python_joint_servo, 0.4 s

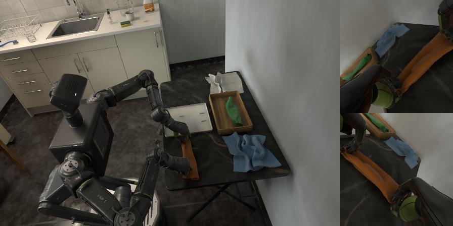R joints 80 42 -86 121 47 -77 70, 464 -101 32, 0 0 -100, 98 20 0, 3, tips 15 39 123, 23 57 125, 6 57 124, -10 41 58, -22 40 53. L joints 90 41 -98 120 49 -74 80, 471 104 30, 0 1 -100, -99 12 0, 2, tips 15 -41 123, 23 -58 125, 6 -58 124, -10 -42 59, -21 -40 54. Torso joints 254. Base. Camera 546 -771 1029, -10 74 -66, 99 0 -15
right.servo_j([1.389, 0.739, -1.500, 2.111, 0.825, -1.352, 1.221])
right.gripper.move(0.003)
right.move_thumb(0.015, 0.039, 0.123)
right.move_index(0.023, 0.057, 0.125)
right.move_middle(0.006, 0.057, 0.124)
right.move_ring(-0.010, 0.041, 0.058)
right.move_little(-0.022, 0.040, 0.053)
left.servo_j([1.567, 0.712, -1.713, 2.087, 0.856, -1.290, 1.393])
left.gripper.move(0.002)
left.move_thumb(0.015, -0.041, 0.123)
left.move_index(0.023, -0.058, 0.125)
left.move_middle(0.006, -0.058, 0.124)
left.move_ring(-0.010, -0.042, 0.059)
left.move_little(-0.021, -0.040, 0.054)
torso.move(0.254)
base.move(0.000, 0.000, 0.000)

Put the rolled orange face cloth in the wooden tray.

right.servo_j([1.386, 0.747, -1.499, 2.128, 0.823, -1.359, 1.229])
right.gripper.move(0.022)
right.move_thumb(0.015, 0.028, 0.124)
right.move_index(0.023, 0.066, 0.125)
right.move_middle(0.006, 0.065, 0.125)
right.move_ring(-0.010, 0.041, 0.064)
right.move_little(-0.021, 0.039, 0.060)
left.servo_j([1.566, 0.718, -1.712, 2.103, 0.853, -1.298, 1.400])
left.gripper.move(0.022)
left.move_thumb(0.015, -0.028, 0.124)
left.move_index(0.024, -0.065, 0.126)
left.move_middle(0.006, -0.066, 0.125)
left.move_ring(-0.010, -0.041, 0.066)
left.move_little(-0.021, -0.040, 0.058)
